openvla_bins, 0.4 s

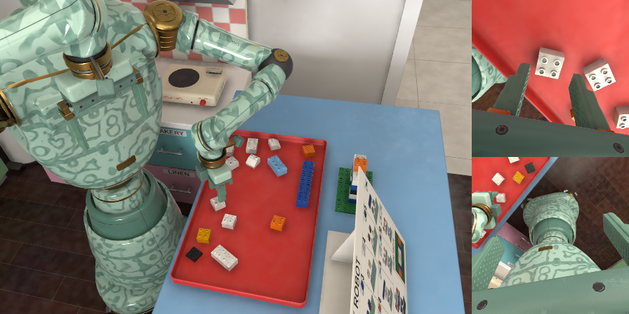R -215 -56 746, 6 68 73, -74 52 -43, 110. L -50 92 1151, 5 69 72, 47 62 -63, 44. Base. Camera 964, -6 -68 -73

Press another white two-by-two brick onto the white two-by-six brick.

128 128 128 128 128 128 255 126 131 131 130 129 129 103 128 128 128
